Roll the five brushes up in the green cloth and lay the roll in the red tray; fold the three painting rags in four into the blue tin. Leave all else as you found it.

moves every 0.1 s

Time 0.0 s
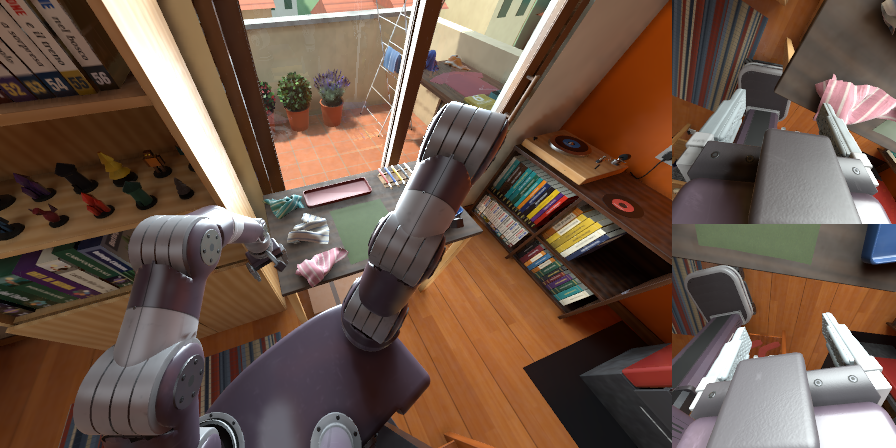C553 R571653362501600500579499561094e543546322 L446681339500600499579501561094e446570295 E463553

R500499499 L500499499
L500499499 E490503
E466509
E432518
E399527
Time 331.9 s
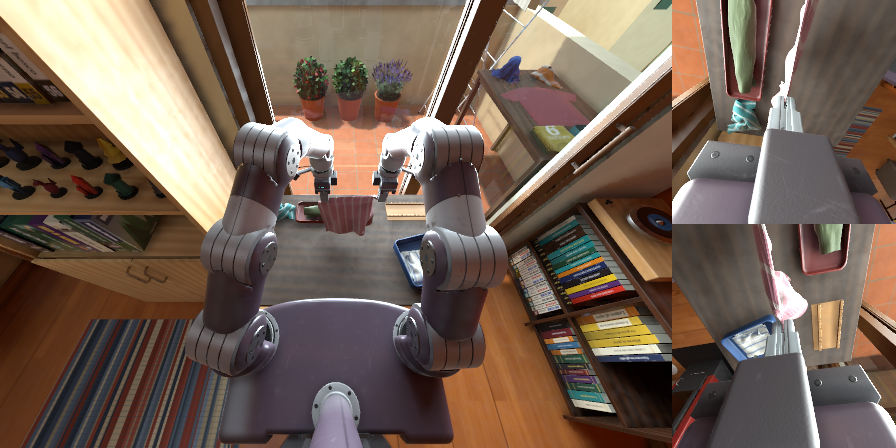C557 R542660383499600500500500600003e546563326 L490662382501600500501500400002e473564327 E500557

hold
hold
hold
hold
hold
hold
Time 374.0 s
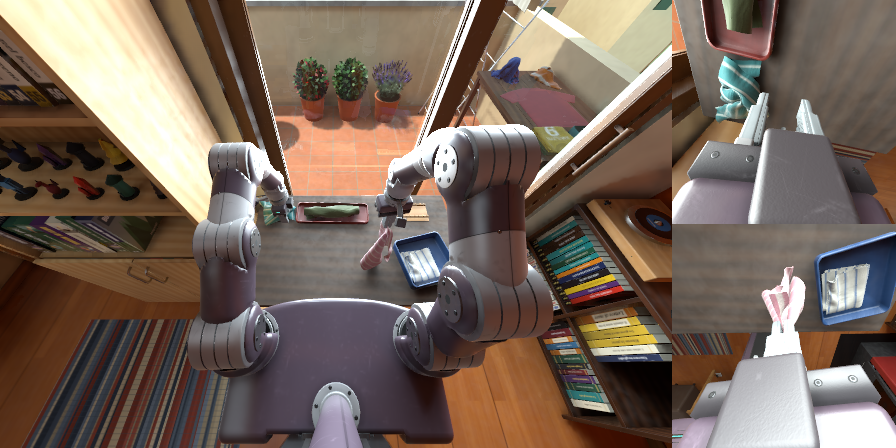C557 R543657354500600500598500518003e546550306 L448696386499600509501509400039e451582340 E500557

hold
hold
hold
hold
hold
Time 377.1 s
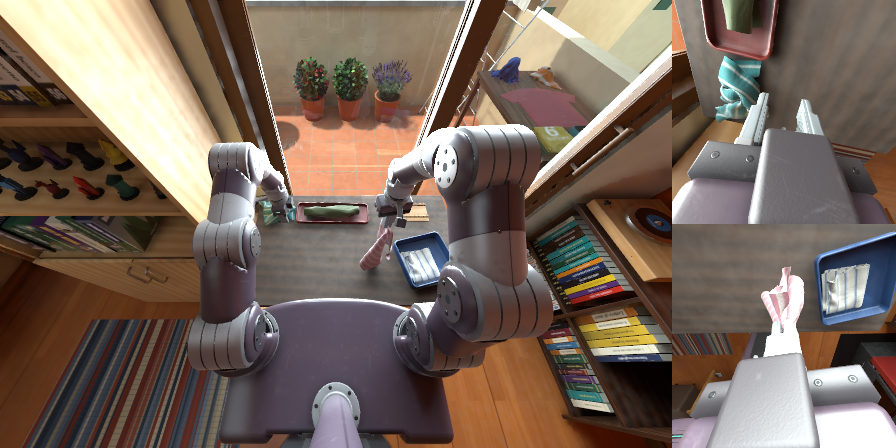C557 R543657354500600500598500518003e546550306 L448696386499600509501509400039e451582340 E500557

hold
hold
R494505498
R488510497
R486512497
R486512496
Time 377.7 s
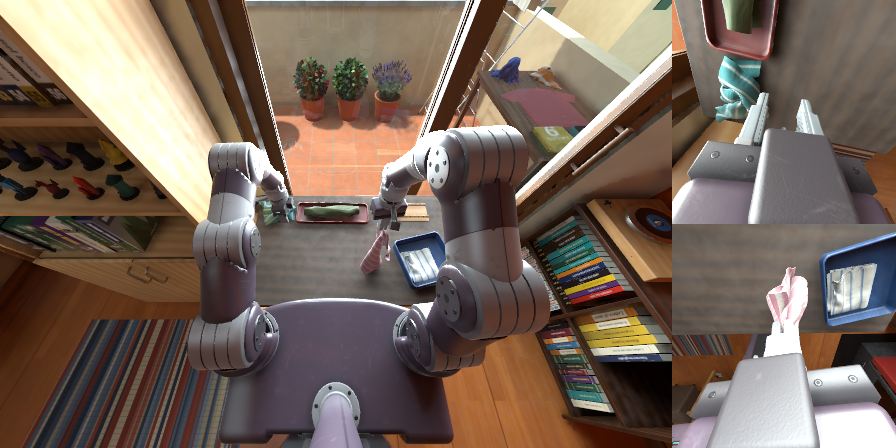C557 R539661353500600499598500518003e544551307 L448696386499600509501509400039e451582340 E500557

R486512496
R486512496
R486512497
R486513496
R486513496
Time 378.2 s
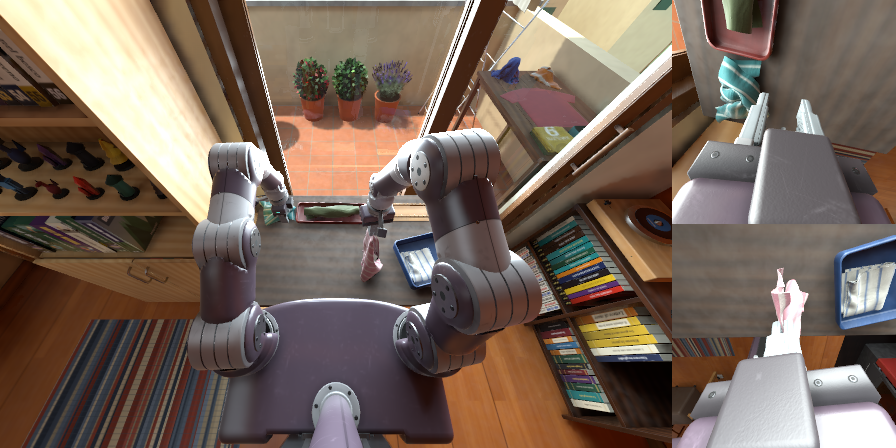C557 R531668352500600499598500518003e540555311 L448696386499600509501509400039e451582340 E500557

R486513497
R485514497
R484515498501500500500
R484516498
R483516498
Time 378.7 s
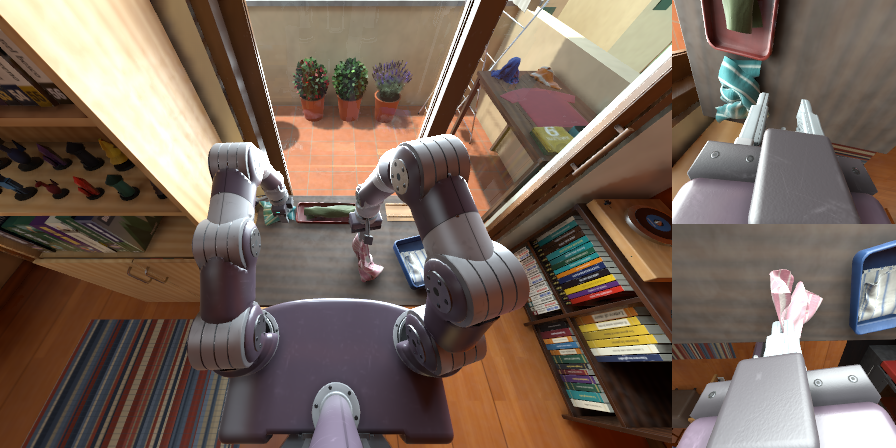C557 R523676351501600500598500518003e534560314 L448696386499600509501509400039e451582340 E500557

R483517498
R484517498
R484516498
R484516497
R484517498
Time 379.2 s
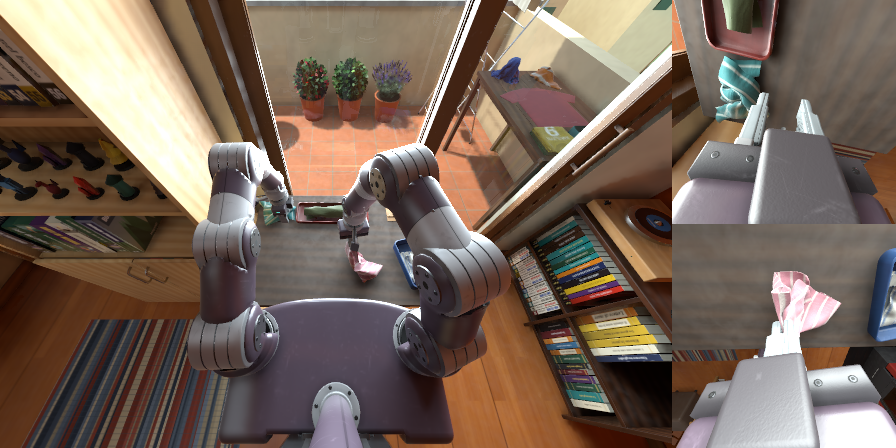C557 R514685350500600500598500518003e527567318 L448696386499600509501509400039e451582340 E500557

R484517498
R483517498
R483516498
R483516498
R484516499
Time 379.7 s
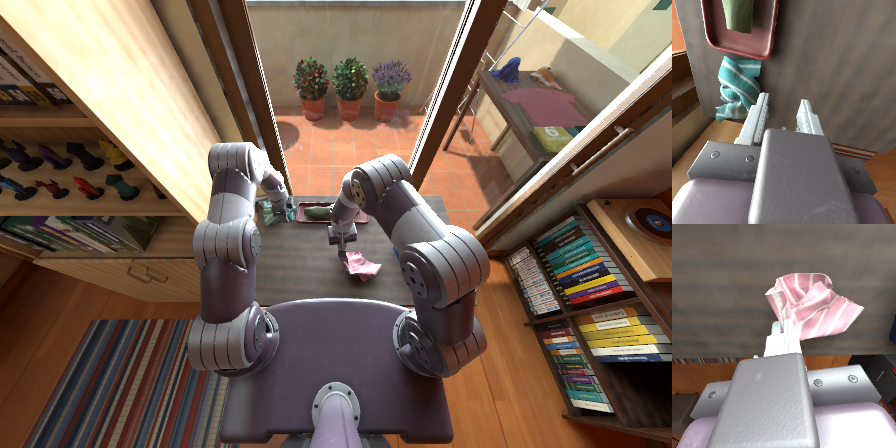C557 R505694350500600500598500518003e520576321 L449696386499600509501509400039e451582340 E500557

R484516499
R483516499
R483516499
R483516498
R483516498
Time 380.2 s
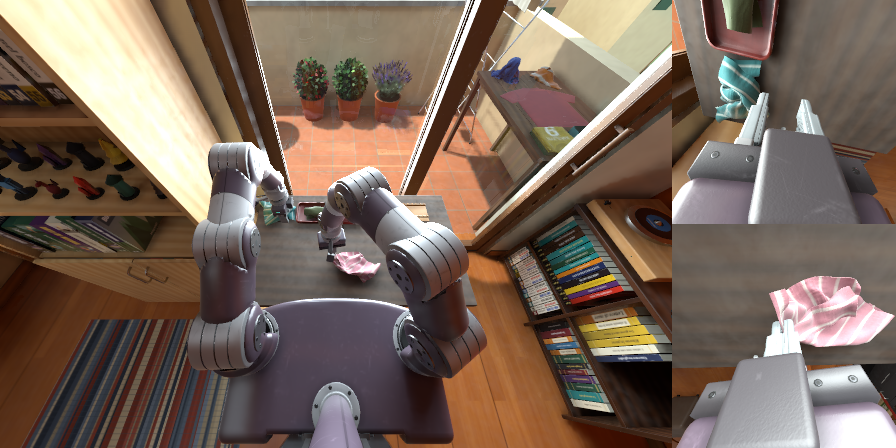C557 R496704350500600500598500518003e513585322 L449696386499600509501509400039e451582339 E500557

R483515499
R484515499
R483515499
R483515499
R483514499
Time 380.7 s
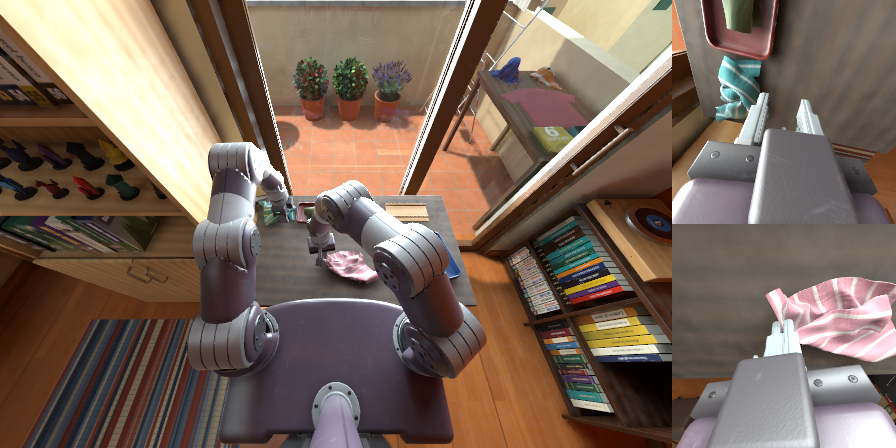C557 R487712349500600500598500518003e507594322 L449696386499600509501509400039e451582339 E500557

R484512499
R485509499
R485507499
R486507499
R487507499
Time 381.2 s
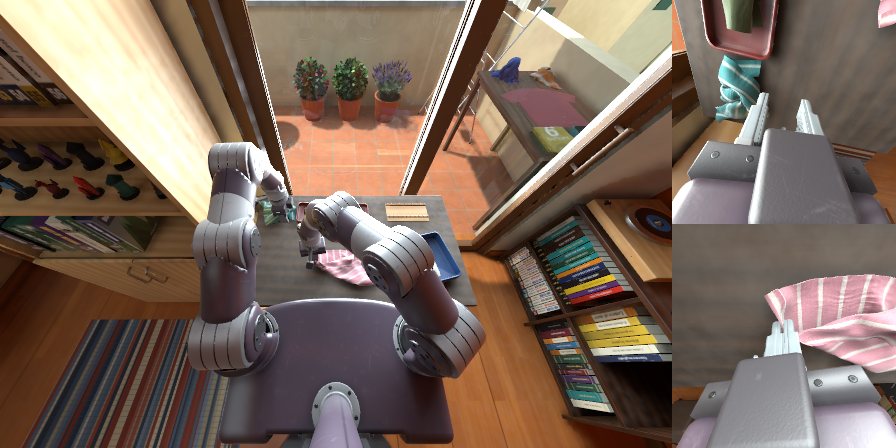C557 R478718349500600500598500518003e502601321 L449696386499600509501509400039e451582340 E500557

R488505500
R492503499
R496502499
hold
R500499499
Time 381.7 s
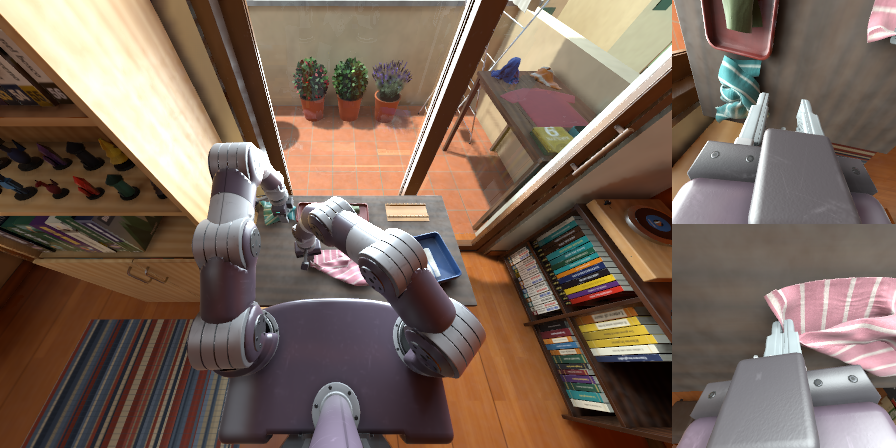C557 R474720349500600500598500518003e500604321 L449696386499600509501509400039e451582340 E500557

hold
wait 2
R499501499
R496504499
R495505499
R495505499
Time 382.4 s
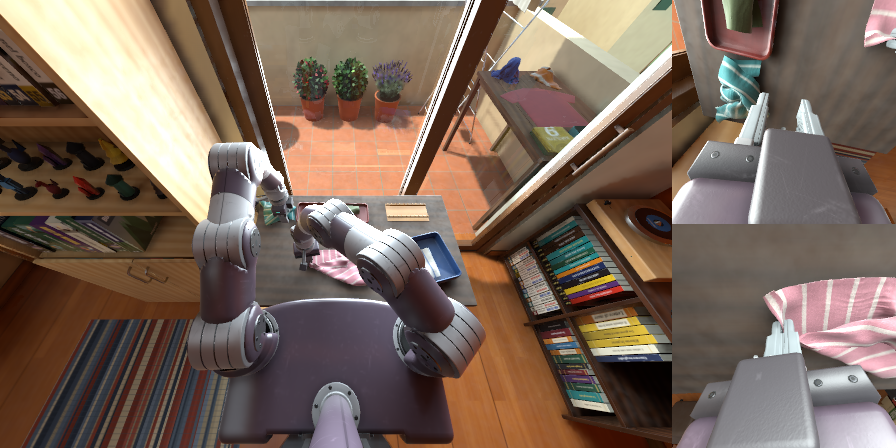C557 R473721349500600500598500518003e499606320 L449696386499600509501509400039e451582340 E500557

hold
hold
hold
hold
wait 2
R501499499500500500533
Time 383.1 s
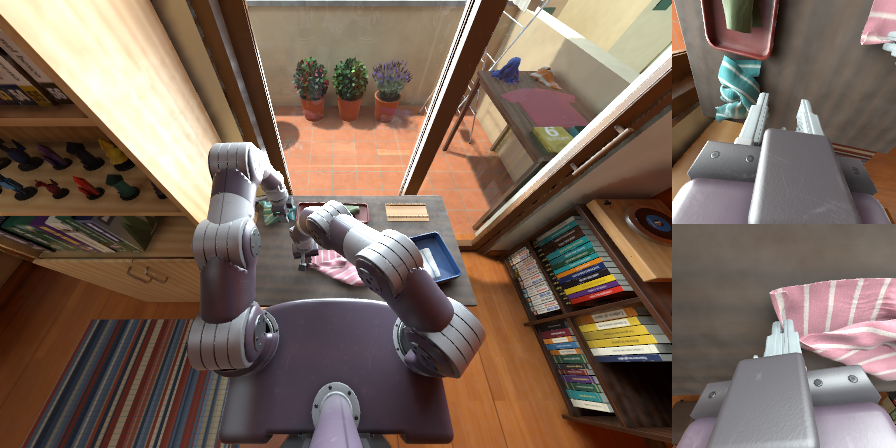C557 R472722349500600500598500518003e499607320 L449696386499600509501509400039e451582340 E500557

R501498499
R501495500500499500500
R502492499
R503487499500497500500
R505482499500496500500
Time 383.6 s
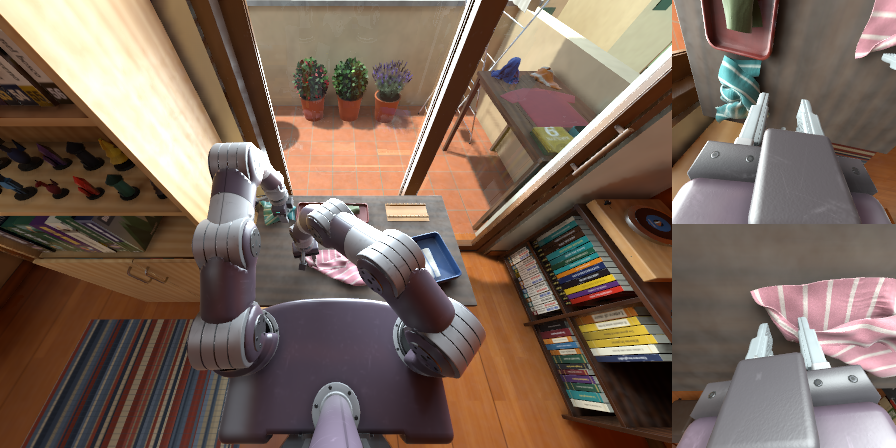C557 R472719349500600500598500520036e499604320 L449696386499600509501509400039e451582339 E500557

R508478499500494500500
R512478499500492500500
R519480499500490500500
R526482499500487500500
R530484499500485500500
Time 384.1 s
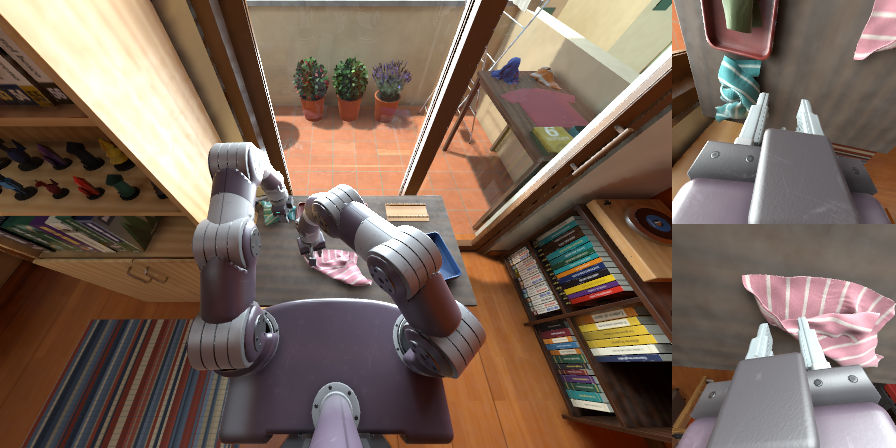C557 R480709349499600500593500536036e504593320 L449696386500600509501509400039e451582340 E500557

R533486499500484499500
R534486499500484499500
R534486499499484500500
R534487498499484500500
R533489498500484499500
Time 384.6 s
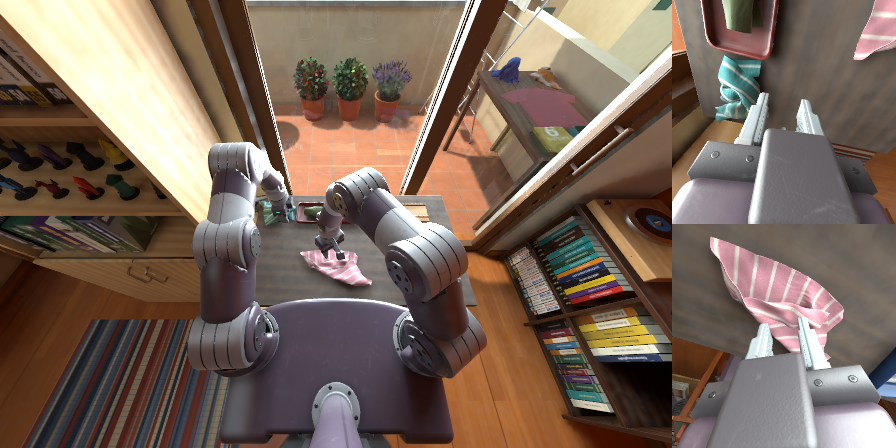C557 R497702349499600500579501561036e515583322 L449696386499600509501509400039e451582340 E500557

R531492498500484499500
R529495499500484500500
R527498499500485500500
R526499499500485499500
R526499498500484499500
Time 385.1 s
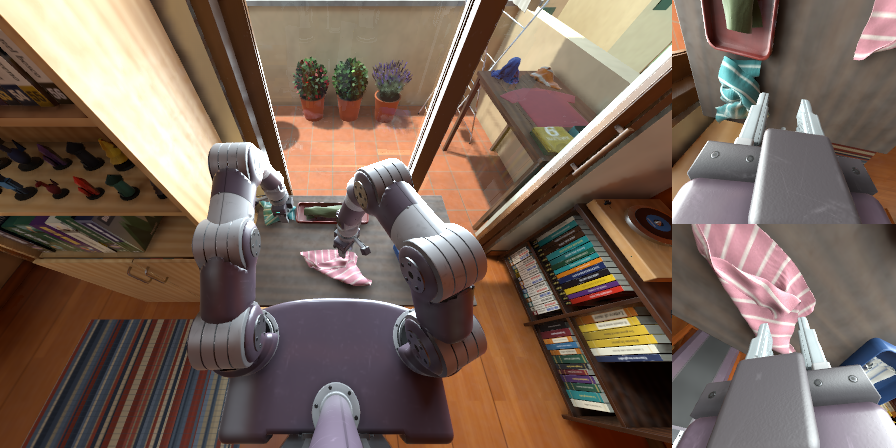C557 R512700349500600500559500581036e523579323 L448696386499600509501509400039e451582340 E500557

R526499499500484500500
R526500498500485500500
R526499498500485500500
R524499498500485500500
R521499499500487499500
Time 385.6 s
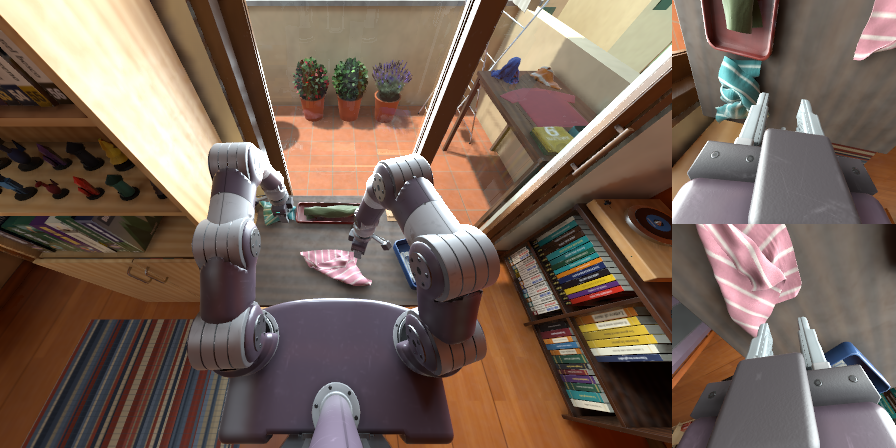C557 R525700349499600500534501594036e532577325 L448696386499600509501509400039e451582340 E500557

R515500499500491499500
R508499499501495500500
R503499499
R501499499
hold
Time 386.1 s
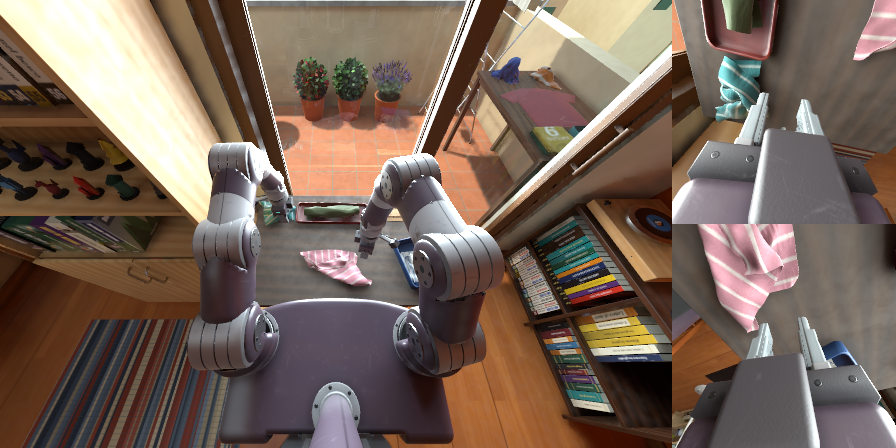C557 R529700349500600500525500597036e535577325 L448696386499600509501509400039e451582340 E500557

hold
R497503501500495500494 L505503491499500500497
R494507504500490500500 L510507482
R493508505500488500500 L512510478499500500500
R493508504500488500500 L512509478498500500500
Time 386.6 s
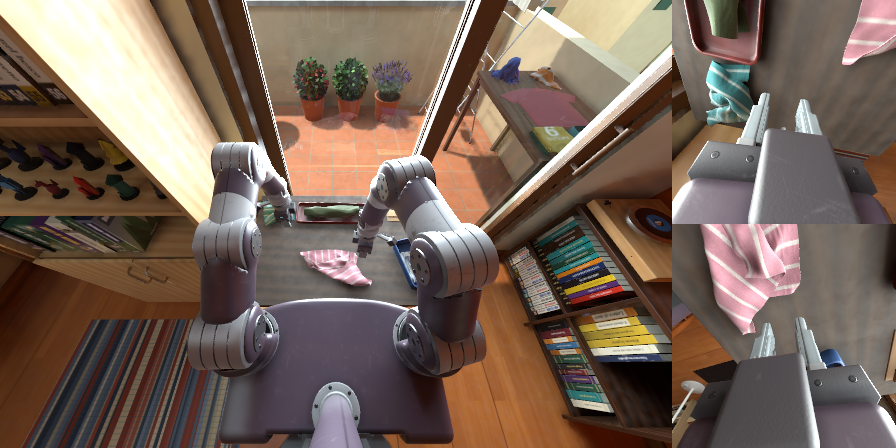C557 R527702350500600500514500599030e533580326 L452698380499600508501508400036e453581339 E500557

R493508504500488500500 L512509478
R493508505500489500500 L513509478498500500500
R493508504500489500500 L513510478498500499500
R493507504501489500500 L512510479498500499500
R493507503501489500500 L512510480498500500500
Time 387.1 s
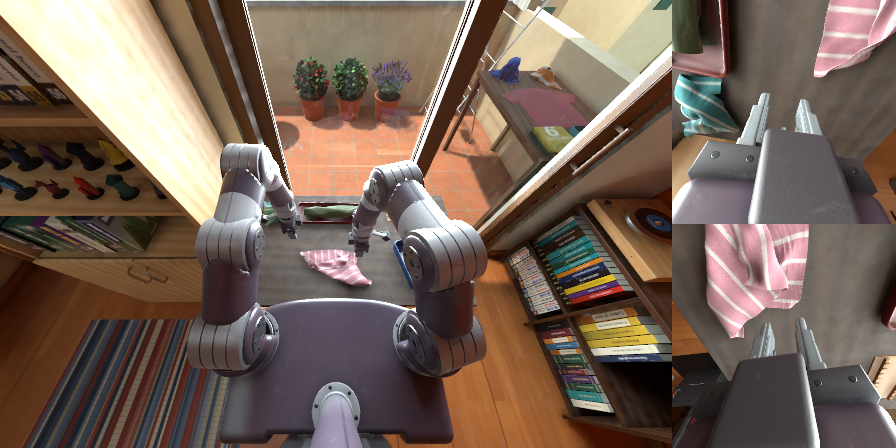C557 R523707353500600500493500600030e530585328 L458704369500600504501504400036e457582339 E500557

R494507501500489500500 L513510482
R494507500500489501500 L514511482499500500500
R495507500500490501500 L514511482499500500500
R495506500500490500500 L514511483499501500500
R494506500501490500500 L513511483499500500500
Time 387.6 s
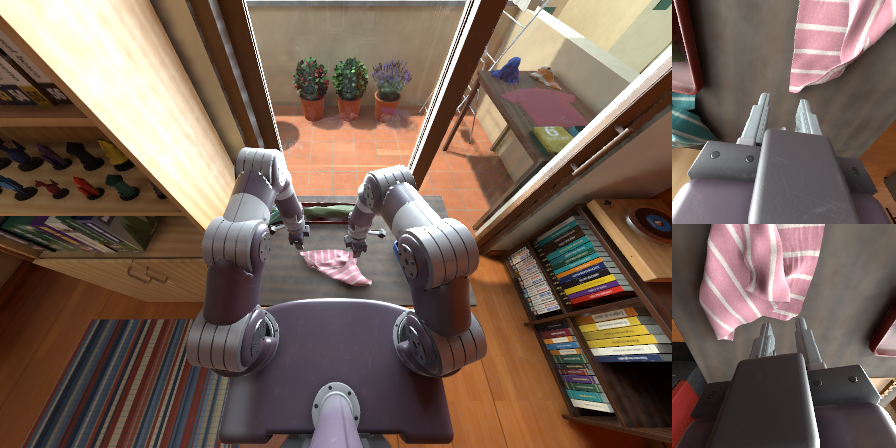C557 R520711354500600499474501597030e528589329 L465710360499600502501502400036e463585339 E500557

R494506500501490500500 L512510484499500500500
R495506500500491500500 L511509486499500500500
R497503500500494500500 L508506490499500499500
L505503494
hold
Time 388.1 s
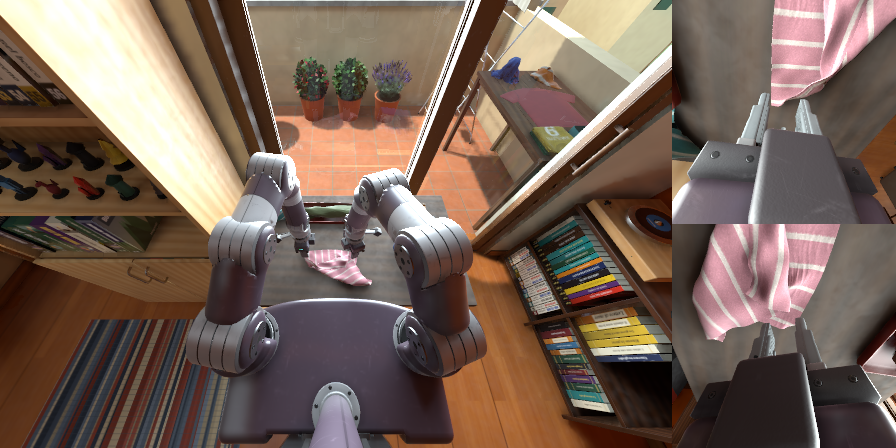C557 R518713354500600500462500592030e526591330 L470714355500600500501500400036e467588339 E500557

hold
hold
R500500499 L500499499
L500499499500499500493
R500500499500503500500 L499500500500493500500
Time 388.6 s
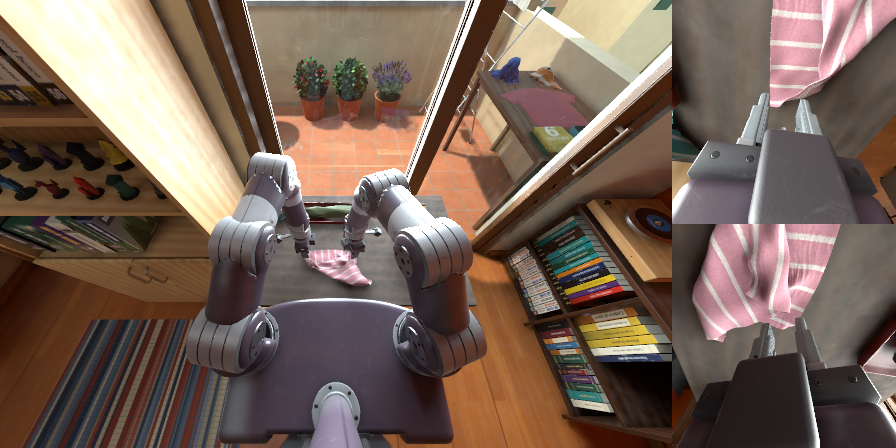C557 R518713354500600500462500592030e526591330 L470714355500600500501500400029e467588339 E500557

R501500499500505500500 L499500500500486500500
R501500499500506500500 L498500500500483500500
R501500499500506500500 L498500500500482500500
R501500499500506500500 L498501501500482500500
R501500499500505500500 L498501501500482500500
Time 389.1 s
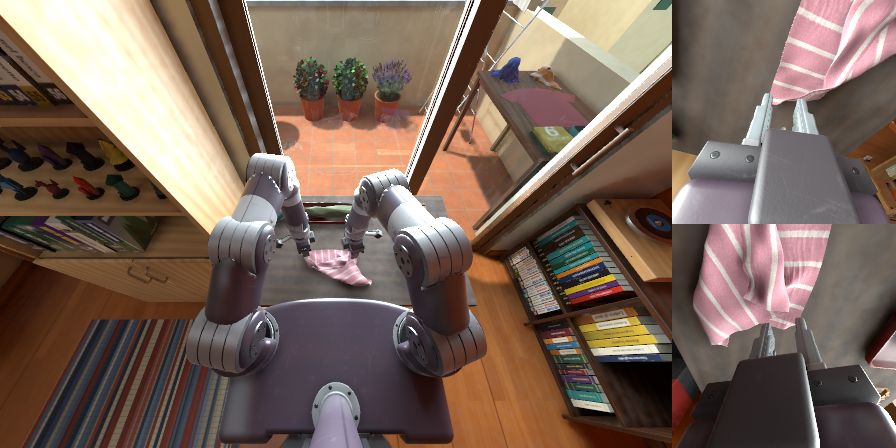C557 R518714354500600500471500596030e526592330 L469715355500600500530500405029e467589340 E500557

R501501499500506500500 L498500500500482500500
R501501499500506500500 L499500500500482500500
R501500499500506500500 L499500500500483500500
R500500499500506500500 L498501500500483500500
R500500499500506500500 L498501501500483500500
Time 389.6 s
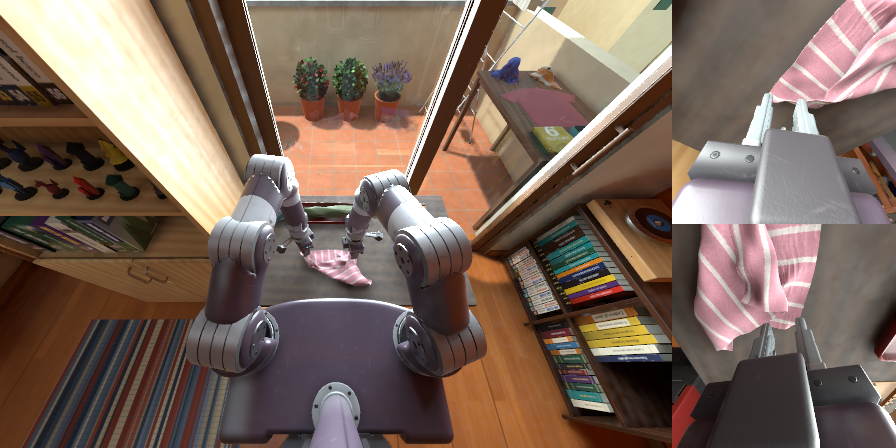C557 R518715354500600500482500598030e527592330 L468716356500600500559500419029e466590340 E500557

R501501499500506500500 L498500501500482500500
R501501499500506500500 L499500501500482500500
R501500499500505500500 L499500501500482500500
R501500500500505500500 L498500500500483500500
R501500500500506500500 L498500500501483500500
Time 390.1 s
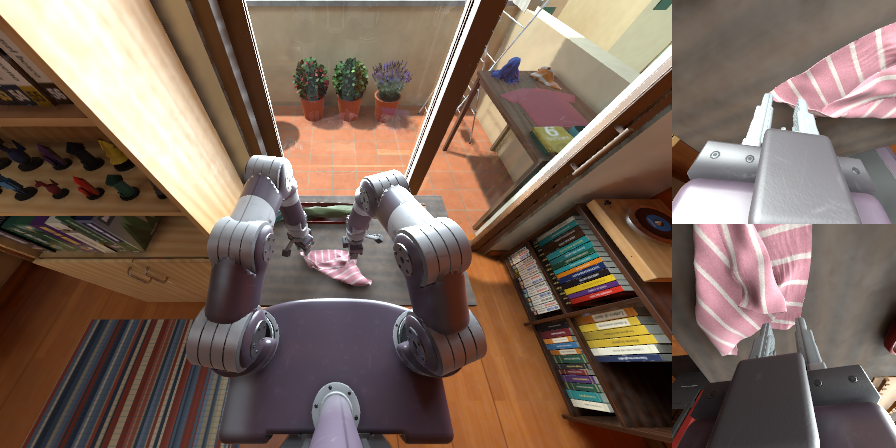C557 R519715354500600499492501600030e527593331 L467716357500600499582500443029e465591340 E500557

R501500499500506500500 L498501501501482500500
R500500499500506500500 L498501501500482500500
R500501499500506500500 L498500500500483500500
R501501499500506500500 L499500500500483500500
R501500499500506500500 L499500500500482500500
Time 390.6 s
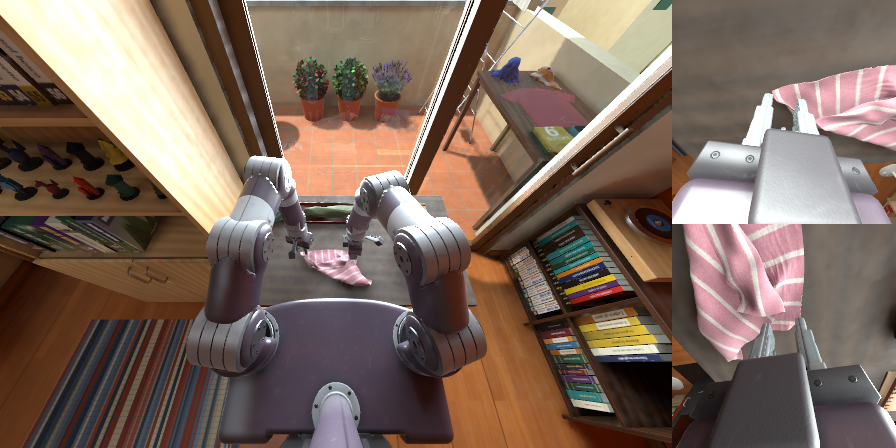C557 R519716354500600499503501600030e527594331 L466717357500600500596500471029e464591340 E500557

R501500499500506500500 L498501500500482500500
R501500499500505500500 L498501500500482500500
R501501499500505500500 L498501501500483500500
R501502499500505500500 L499501501500484500500
R500503499500505500500 L499503500500486500500
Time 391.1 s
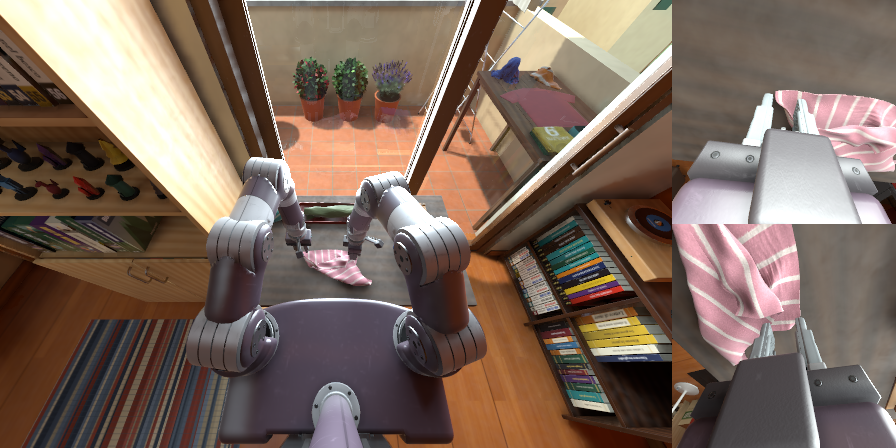C557 R519717354500600499513501599030e527594331 L465718358499600499600501503029e464593341 E500557

R500505499 L499506499500490500500
R500508499500502500500 L499509499500495500500
R501511499 L500510500501498500500
R501512499 L501511500
R500510499 L501510499
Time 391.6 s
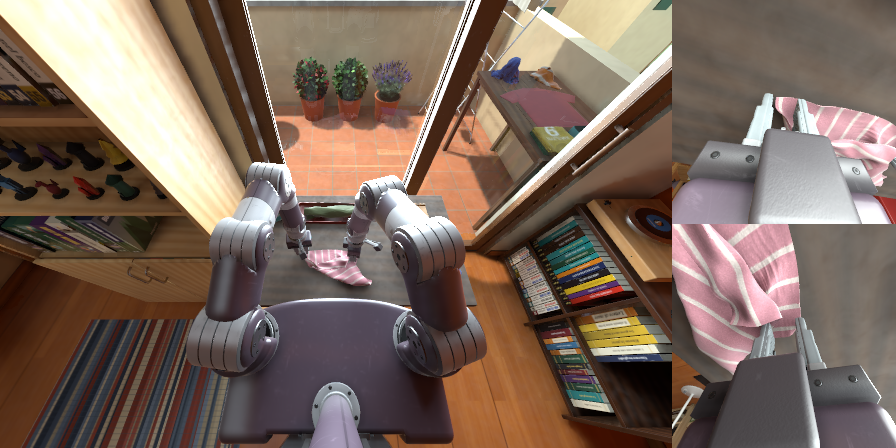C557 R519722354500600499517501599030e527599332 L465723358499600500599501513029e464597342 E500557

R500508499 L500508499
R500506500 L500506499
R500504499 L500504499
R500502499 L500502499
R500502499 L500503499
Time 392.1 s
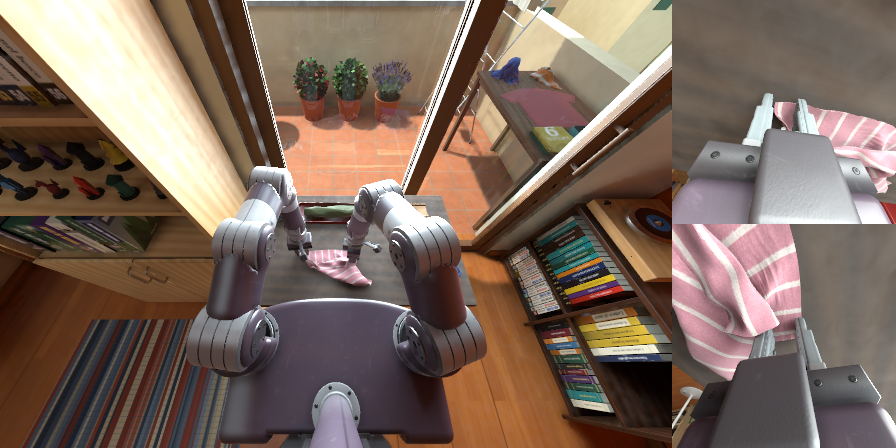C557 R519725355500600499517501599030e527602333 L465726358500600500599500513029e463600342 E500557

hold
hold
hold
R500501499500500500497 L500503499500500500497
hold
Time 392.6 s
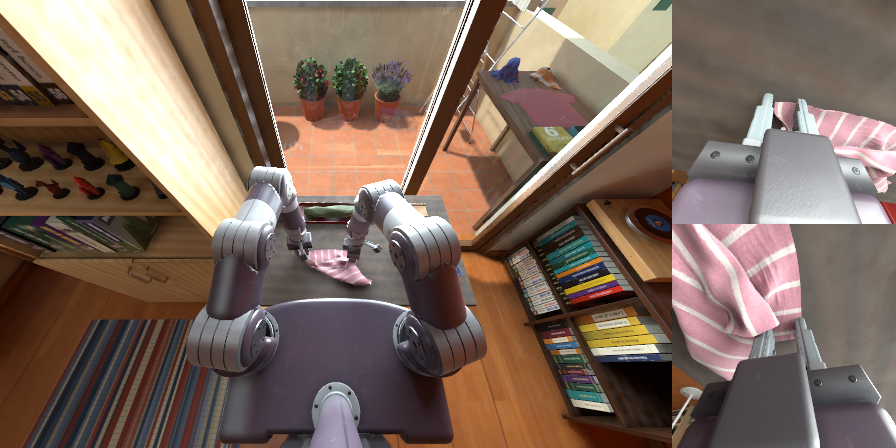C557 R519725355500600499517501599027e527602333 L465726359500600500599500513026e463600343 E500557

R500501499500500500497 L500503499500500500497
hold
R500501500500500500497 L499503499500500501497
hold
R501501499500500500497 L499503499500500500497
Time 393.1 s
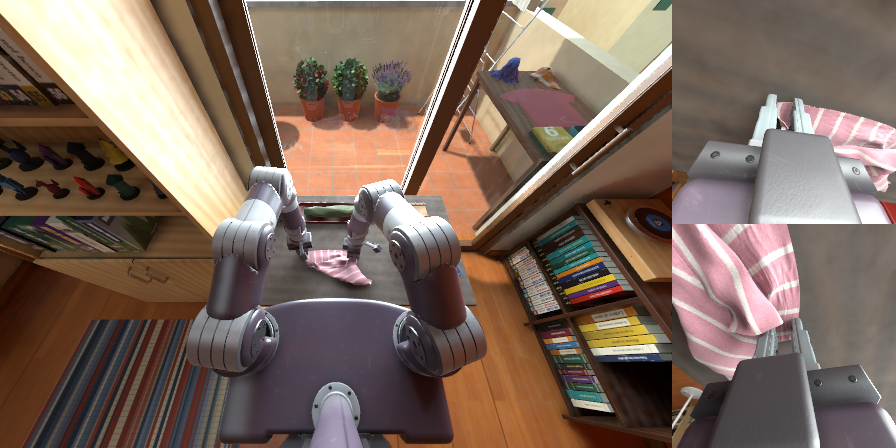C557 R519725355500600498517502599022e527602333 L465726359500600500599500513020e463600343 E500557

hold
R500501499500500500497 L499503499500500501497
L499503499500500501500
R500501499500500499497 L499503498500500501497
hold
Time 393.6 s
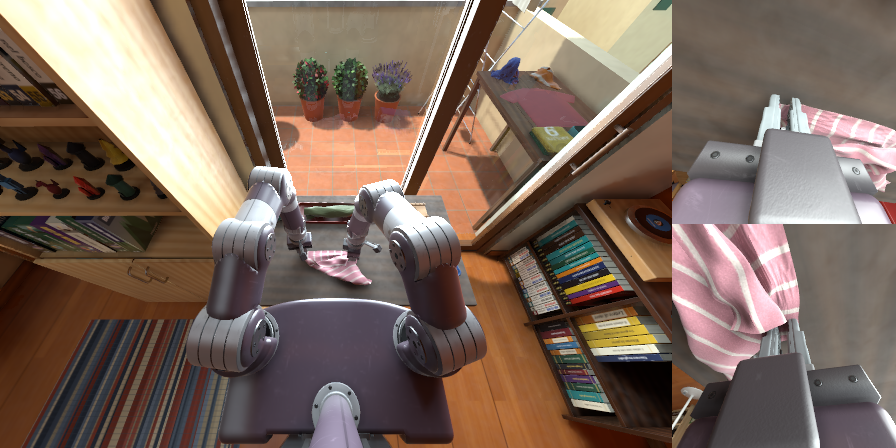C557 R519725355500600498517502599014e527602333 L465726359500600500599500513014e463600343 E500557

R500501499500500500497 L499503498500500500497
hold
R500501500500500500497 L499503498499500500497
hold
R500501500500500500497 L499503498500500501497
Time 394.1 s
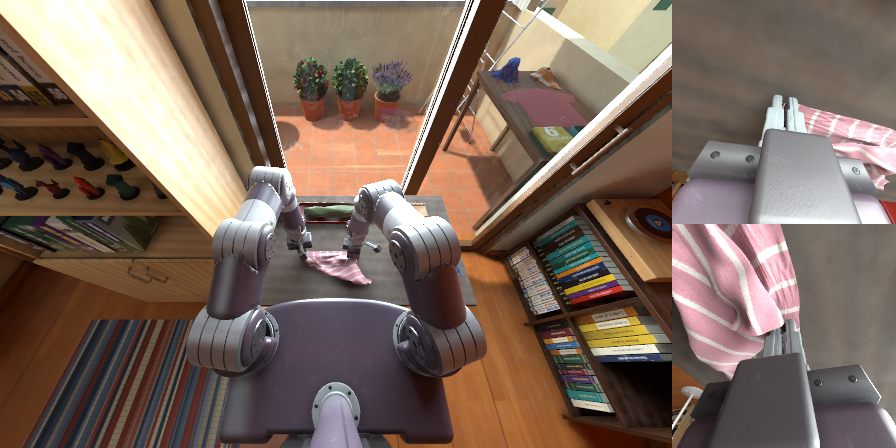C557 R519725355500600498517502599007e527602333 L465726359501600499599499513007e463600343 E500557

hold
hold
hold
hold
hold
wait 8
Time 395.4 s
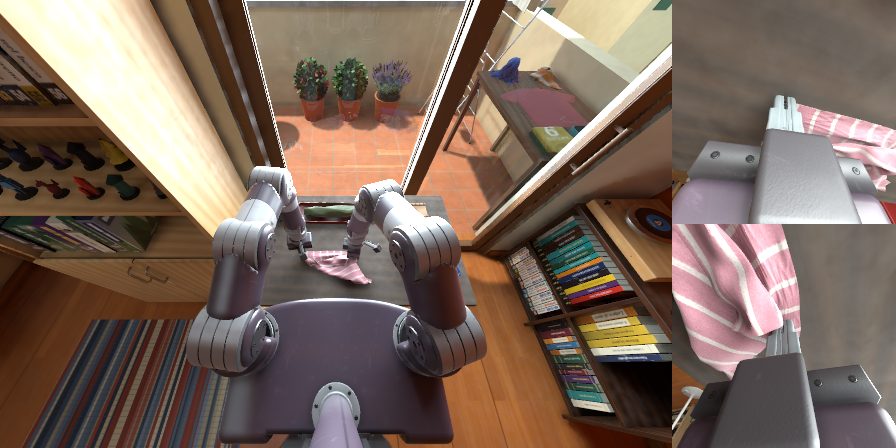C557 R519725355500600498517502599002e527602333 L465726359500600500599500513003e463600343 E500557

R500501499501500500497 L500503499500500500497
hold
hold
R501501500500499500504 L500503498500500500504
hold
